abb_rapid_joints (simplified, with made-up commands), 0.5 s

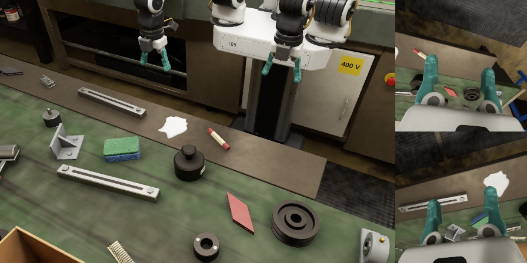R joints 10 18 -2 113 1 48 -13, 426 -260 153, 0 0 -100, 0 100 0, 72. L joints -12 5 -2 122 0 53 10, 384 120 197, 0 0 -100, 0 100 0, 72. Torso joints 552. Camera 1139 263 630, -67 -35 -65, -46 89 0
T_ROB_R: MoveAbsJ [10.5,18.3,-2.2,113.3,0.9,48.4,-13.2], v10, fine, tool0;
T_ROB_R: g_MoveTo 72.0;
T_ROB_L: MoveAbsJ [-11.9,4.6,-1.8,122.0,0.2,53.5,10.0], v10, fine, tool0;
T_ROB_L: g_MoveTo 72.0;
Set_torso [551.8];

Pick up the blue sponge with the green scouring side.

T_ROB_R: MoveAbsJ [10.9,17.2,-1.9,113.0,0.7,49.8,-13.1], v100, fine, tool0;
T_ROB_L: MoveAbsJ [-11.8,3.6,-1.6,121.3,0.1,55.2,10.1], v80, fine, tool0;
Set_torso [504.4];
